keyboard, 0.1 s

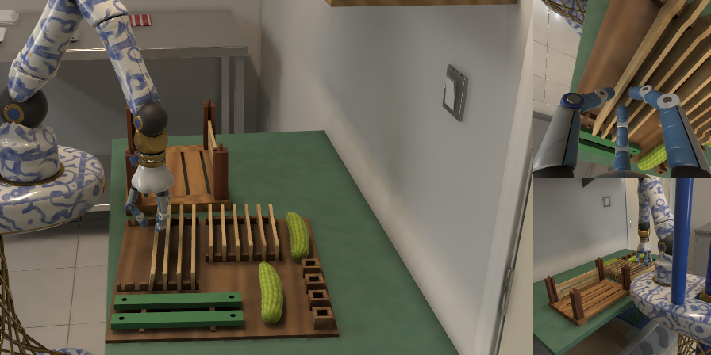R -233 860 1546, -1 100 1, 100 1 7, 26, tips 0 -21 146, 18 10 147, -18 11 146. Base. Camera 956, 1 43 90, 100 -2 0

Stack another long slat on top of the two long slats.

> d1 f9 x1
